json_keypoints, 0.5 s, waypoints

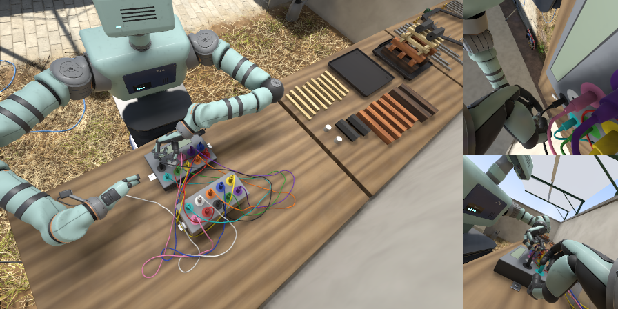R 481 -189 908, -42 47 -78, 2 86 51, 10, tips 14 23 90, 15 56 91, 6 36 62. L 459 -82 912, 68 -52 -51, 62 78 3, 6, tips 13 -27 89, 15 -53 92, 5 -37 53. Base. Camera 796 -108 1584, -35 33 -88, 47 87 14
{"right": {"points": [531.7, -245.3, 1001.3, 481.2, -201.9, 900.3, 481.8, -176.0, 915.7], "thumb": [14.2, 23.2, 90.2], "index": [14.5, 55.8, 91.2], "middle": [5.6, 36.2, 62.2]}, "left": {"points": [377.4, -19.6, 973.1, 467.2, -72.2, 911.9, 451.1, -92.4, 911.2], "thumb": [12.9, -26.6, 88.7], "index": [14.8, -52.7, 92.0], "middle": [5.4, -37.4, 53.1]}, "base": [0.0, 0.0, 0.000]}

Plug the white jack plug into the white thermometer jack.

{"right": {"points": [546.9, -196.8, 988.7, 493.4, -215.1, 881.8, 479.4, -188.3, 888.6], "thumb": [14.2, 23.5, 89.8], "index": [13.9, 56.4, 91.0], "middle": [5.6, 36.2, 62.3]}, "left": {"points": [420.5, 91.0, 1020.4, 517.1, 24.0, 991.8, 495.6, 5.3, 979.6], "thumb": [14.1, -22.9, 90.3], "index": [14.0, -56.1, 92.1], "middle": [5.4, -36.2, 62.1]}, "base": [-0.2, 0.0, 0.000]}
